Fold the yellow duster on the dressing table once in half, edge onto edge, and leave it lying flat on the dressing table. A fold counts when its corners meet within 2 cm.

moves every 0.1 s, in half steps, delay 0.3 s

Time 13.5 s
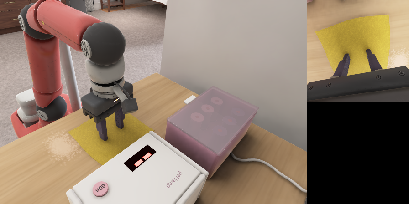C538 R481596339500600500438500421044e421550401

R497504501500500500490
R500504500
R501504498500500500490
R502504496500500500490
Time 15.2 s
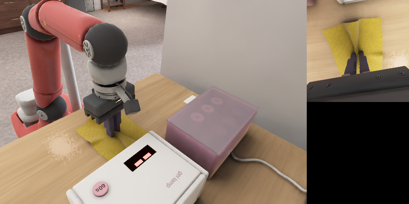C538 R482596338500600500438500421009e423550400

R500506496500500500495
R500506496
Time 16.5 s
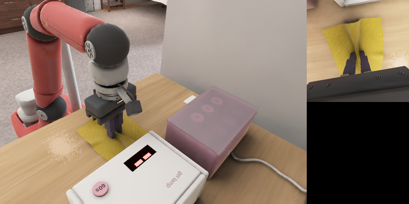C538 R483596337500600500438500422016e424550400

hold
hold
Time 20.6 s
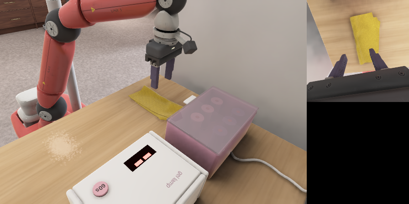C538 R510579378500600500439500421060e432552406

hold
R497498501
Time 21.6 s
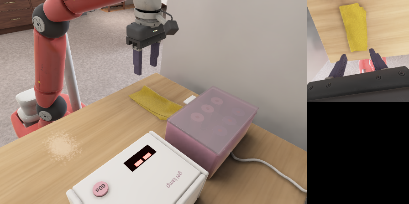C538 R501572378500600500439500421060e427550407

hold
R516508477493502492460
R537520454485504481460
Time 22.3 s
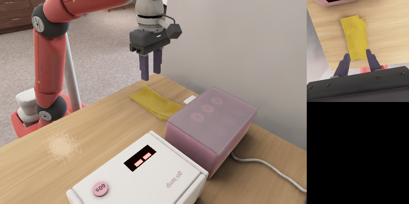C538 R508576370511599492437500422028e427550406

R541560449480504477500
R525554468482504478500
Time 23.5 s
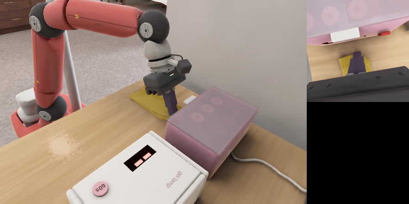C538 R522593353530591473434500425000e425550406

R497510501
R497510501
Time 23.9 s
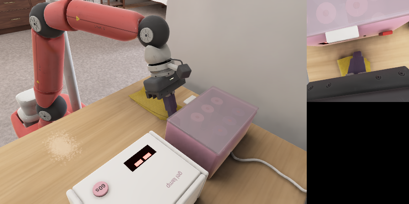C538 R522595353531591473434500425000e425550406

hold
hold
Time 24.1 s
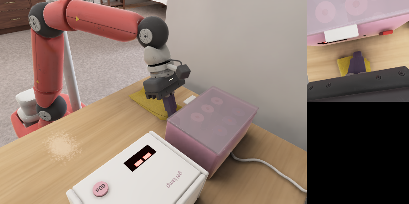C538 R522595353531591473434500425000e425550406

hold
hold
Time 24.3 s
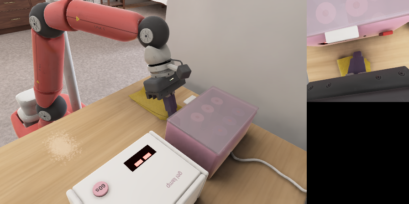C538 R522595353530591473434500425000e425550406

R497500501
R497502501
R495502497500502500500
R492502494500506500500
R490502493500508500500
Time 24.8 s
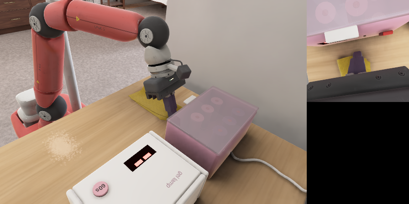C538 R522595353531591473434500425000e425550406

R488502492500510500500
R487502491500510500500
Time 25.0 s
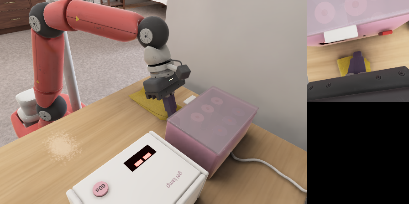C538 R522595353530591473432500426000e425550406

R486502493499512502500
R486502493499512502500
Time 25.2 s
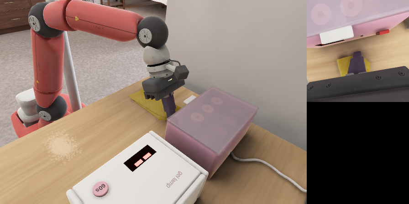C538 R521595352529591472430501429000e425550406

R486502493500510500500
hold
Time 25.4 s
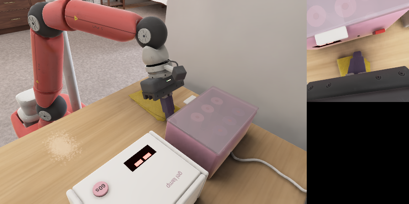C538 R520595351528591470427500432000e424550406

hold
hold
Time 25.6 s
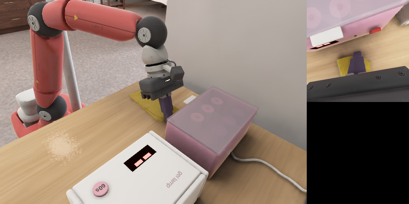C538 R518595351527591469425500434000e424550406

R496490498
R496480500501498503500
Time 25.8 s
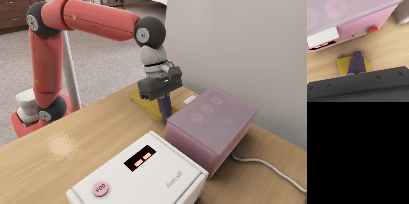C538 R518595350527591469424500435000e424550406

R494474504500486504500
R491478509501474507540
R488478510502466510540
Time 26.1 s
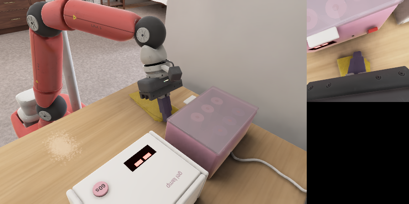C538 R518594350527591469424500435000e424550406

R487480512503466513540
R485482512501466512540
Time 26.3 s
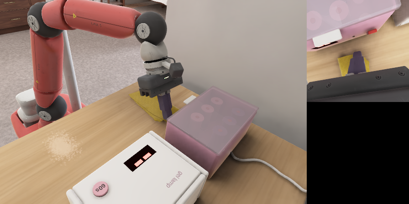C538 R517592351527592471429499430000e424550406

R484482514502466510540
R482482513504466511535
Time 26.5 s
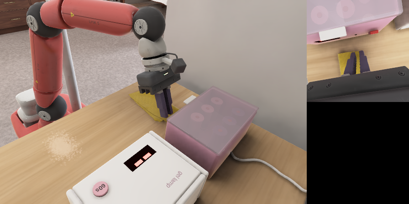C538 R516590352526593475439496421025e424550405

R482484513504466511500
R479486514501466512500
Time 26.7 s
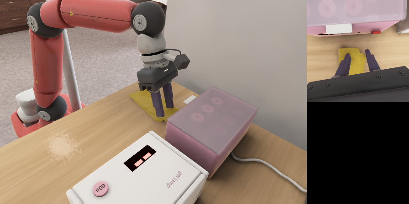C538 R515588354525594479449494414053e424550405

R476486517501466512500
R474488516502466510500
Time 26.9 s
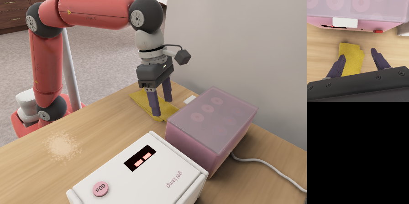C538 R513586355524596483461493408081e424550405

R474492516502466510500
R474496516503466513500
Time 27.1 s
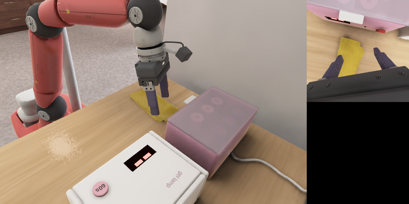C538 R511585357521597486474492404081e424550405

R474502516503466513500
R475508514502468510500
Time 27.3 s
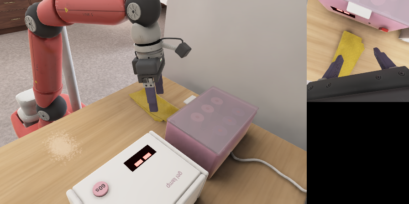C538 R508584358520598489486492401081e423550405

R475512514502468510500
R481516511501466512500
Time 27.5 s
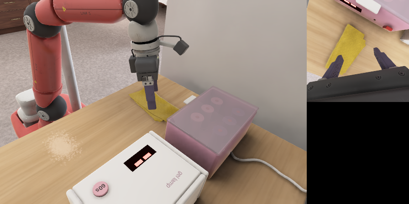C538 R506584360516598493500493400081e422549404

R485518508503466513500
R486520506503466513500
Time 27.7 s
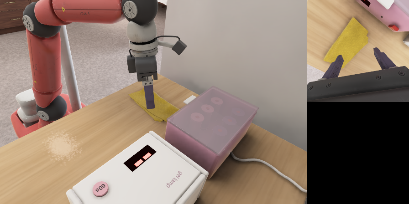C538 R503585362513599495512493401081e421549405

R488520505502466510500
R490522506502466510500
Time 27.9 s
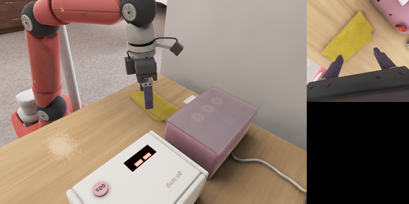C538 R502587363509600497525494403081e422549405

R491520504502468510500
R495512502501480507500
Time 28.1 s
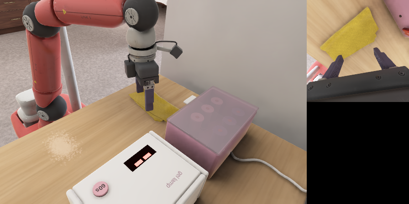C538 R500589363505600499538497407081e422549404

hold
hold
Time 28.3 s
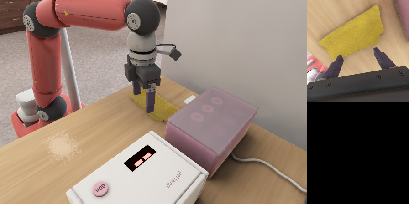C538 R500592364501600500549499413081e423550404

hold
hold
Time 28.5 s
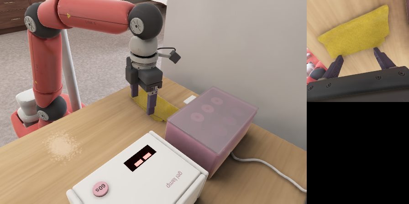C538 R499593364499600500554500416081e424550404

R496500498
R496506498503498499500
R496510498504494500500
R498510499
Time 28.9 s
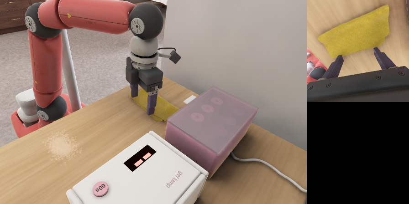C538 R499593364499600500554500416081e423550404

R497510501
R497510501
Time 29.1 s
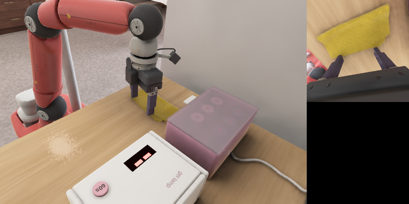C538 R499594364499600501555501417081e424550404

R497510501
R498510499
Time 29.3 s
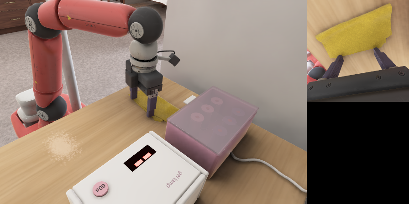C538 R499595364499600502556502417081e424550404

R498498499
hold
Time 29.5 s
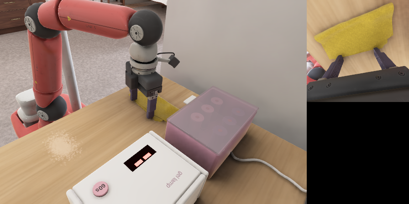C538 R499596364499600502556502417081e423550404

hold
hold
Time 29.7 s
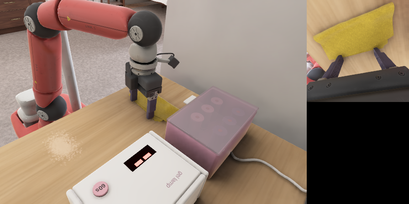C538 R499596364500600501556501417081e423550404

hold
hold
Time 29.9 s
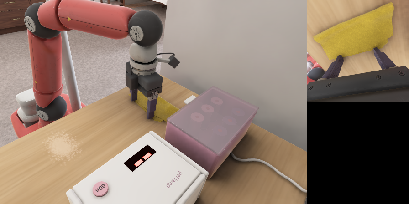C538 R499596364499600502556502417081e423550404

R497502501
R497504501
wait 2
R497504501
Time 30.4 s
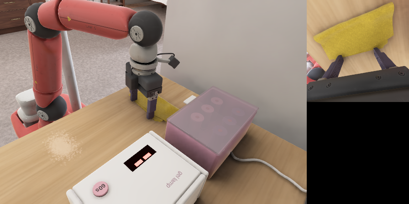C538 R499596364499600502556502417081e423550404

R497504501500500500504
hold
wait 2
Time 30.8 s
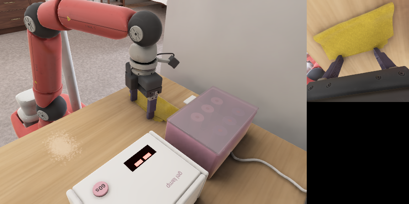C538 R499596364500600501556501417081e423550404

hold
hold
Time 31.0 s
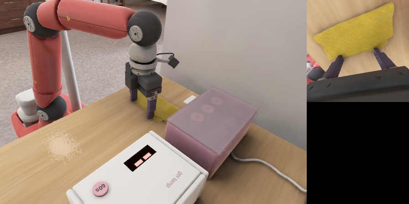C538 R499596364500600501556501417081e423550404

R498504499500500500505
hold
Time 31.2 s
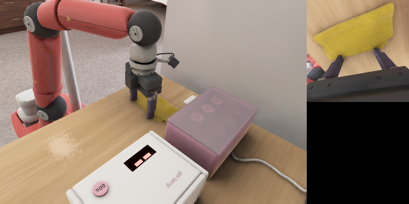C538 R499596364500600501556501417085e423550404

R498504499500500500505
hold
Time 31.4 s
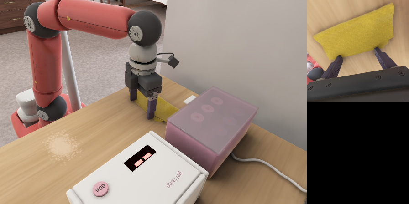C538 R499596364500600501556501417089e423550404

R498504499500500500506
hold
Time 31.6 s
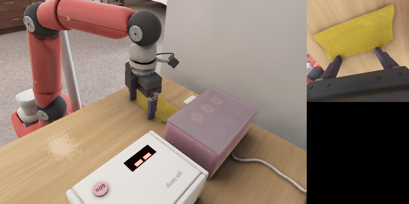C538 R499596364500600501556501417093e423550404

hold
hold
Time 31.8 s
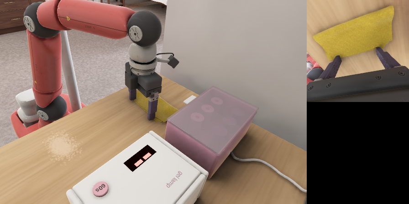C538 R499596364500600501556501417098e423550404

R498498499
hold
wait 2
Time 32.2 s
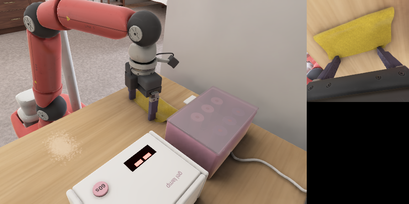C538 R499596364500600501556501417098e423550404

R497500501500500500504
R497502501
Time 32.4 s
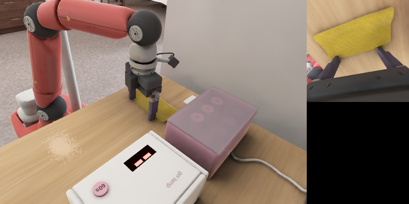C538 R499596364500600501556501417099e423550404

R498504499
R498506499
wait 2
R498506499500500500506
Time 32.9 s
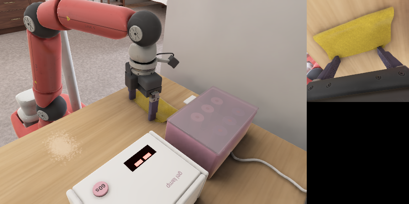C538 R499596364500600501556501417099e423550404

hold
hold
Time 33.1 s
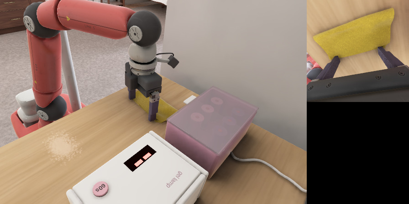C538 R499596364500600501556501417102e423550404

R498504499
R498502499
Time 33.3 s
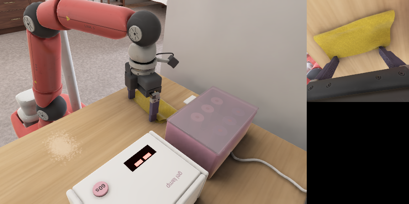C538 R499596364500600501556501417107e423550404

R498494499
R498480499
R498456499
R500430500
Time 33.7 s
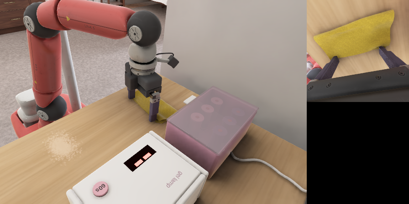C538 R499596364500600501556501417108e423550404

R501424498
R502430496
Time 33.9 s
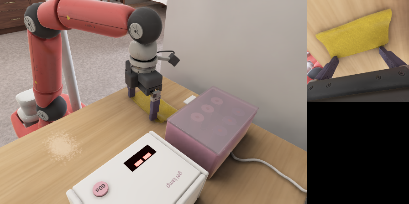C538 R499592364500600501556501417108e424550404

R499452497
R498480499
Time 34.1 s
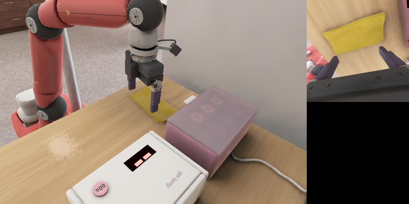C538 R500584363500600501556501417108e426550403

hold
hold
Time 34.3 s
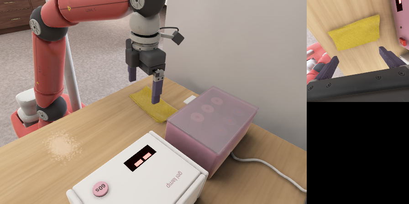C538 R500578363500600501556501417108e429551402

R491476504
R478452511
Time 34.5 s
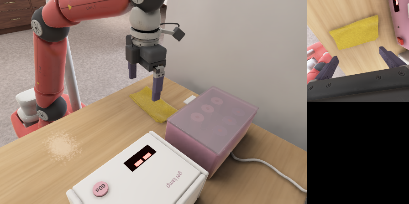C538 R500578363500600501556501417108e429551401

R462446521500500500500
R455454527
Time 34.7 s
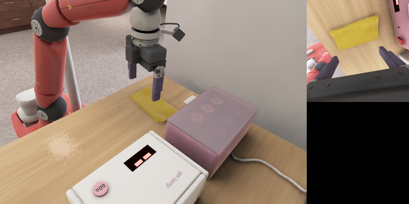C538 R499576363500600501556501417108e429551401

R469472518
R488490505
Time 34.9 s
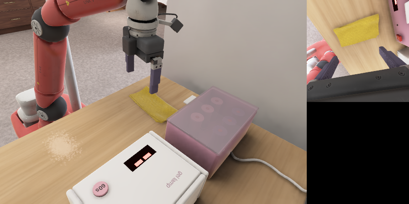C538 R496570365500600501556501417108e427551402

hold
hold
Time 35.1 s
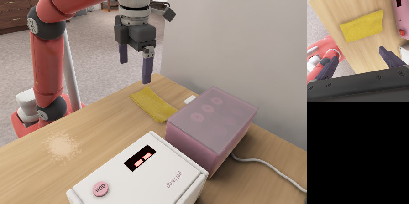C538 R492567368500600501556501417108e425550403

hold
hold
